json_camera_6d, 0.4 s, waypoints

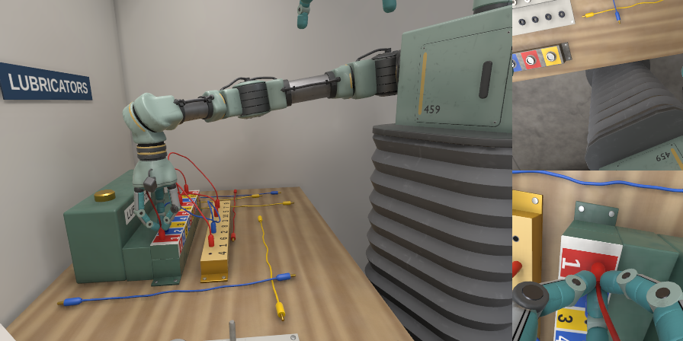R -214 119 659, 4 97 23, -96 -3 29, 4, tips 0 -10 147, 9 6 146, -7 4 146. L 115 -247 442, 3 97 23, -40 -20 89, 142, tips 0 82 147, 71 -41 147, -71 -41 147. Base. Camera 384, -3 -97 -23
{"right": {"position": [-0.214, 0.119, 0.659], "rotation": [-0.286, 0.233, -0.929, -0.958, -0.032, 0.286], "gripper": 0.004, "thumb": [0.000, -0.010, 0.147], "index": [0.009, 0.006, 0.146], "middle": [-0.007, 0.004, 0.146]}, "left": {"position": [0.115, -0.247, 0.442], "rotation": [-0.914, 0.124, -0.385, -0.404, -0.200, 0.893], "gripper": 0.142, "thumb": [0.000, 0.082, 0.147], "index": [0.071, -0.041, 0.147], "middle": [-0.071, -0.041, 0.147]}, "base": [0.000, 0.000, 0.000]}

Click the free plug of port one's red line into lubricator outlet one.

{"right": {"position": [-0.214, 0.116, 0.660], "rotation": [-0.286, 0.233, -0.929, -0.958, -0.034, 0.286], "gripper": 0.000, "thumb": [0.000, -0.004, 0.144], "index": [0.002, 0.001, 0.142], "middle": [-0.001, 0.001, 0.143]}, "left": {"position": [0.116, -0.247, 0.442], "rotation": [-0.914, 0.124, -0.385, -0.403, -0.200, 0.893], "gripper": 0.142, "thumb": [0.000, 0.082, 0.147], "index": [0.071, -0.041, 0.147], "middle": [-0.071, -0.041, 0.147]}, "base": [0.000, 0.000, 0.000]}
